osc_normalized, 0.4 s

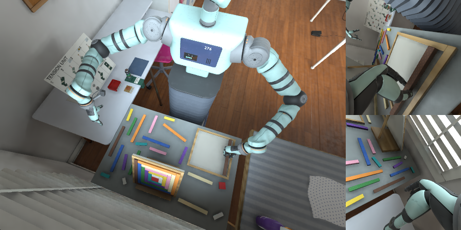R 467 -398 193, -35 -13 -93, 87 32 -37, 61, tips 13 -11 103, 13 89 104, 5 37 64. L 412 318 28, 35 13 -93, -4 99 13, 6, tips 13 -27 105, 13 -52 105, 5 -38 52. Base. Camera 654 69 940, -38 -14 -91, -33 94 0

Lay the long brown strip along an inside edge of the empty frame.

[0.036, 0.033, -0.067, -0.015, -0.040, 0.181, -0.18, 0.001, 0.068, 0.006, -0.002, -0.069, 0.004, 0.000, 0.000, 0.000, -0.002, 0.000, -0.022, -0.001, 0.043, 0.014, 1.00, -0.016, 0.068, 0.019, -0.009, -0.058, 0.019, 0.000, 0.000, 0.000, 0.000, 0.000, 0.000]
